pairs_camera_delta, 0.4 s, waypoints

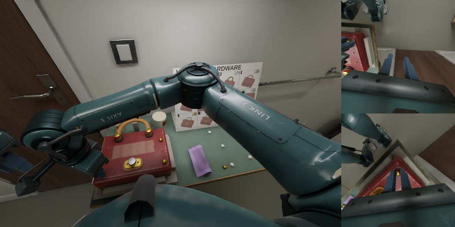R -222 183 363, 0 73 68, -94 -22 24, 14. L -393 138 305, -1 73 68, -100 0 -2, 30. Base. Head -10 43. Camera 482, 0 -73 -68

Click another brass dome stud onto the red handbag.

R: position x=+0 y=+9 z=+9 rotation rx=+0.0 ry=+0.0 rz=+0.0 grip=-14 | L: position x=+0 y=+0 z=+0 | base forward=+0 left=+0 turn_left=+0.0
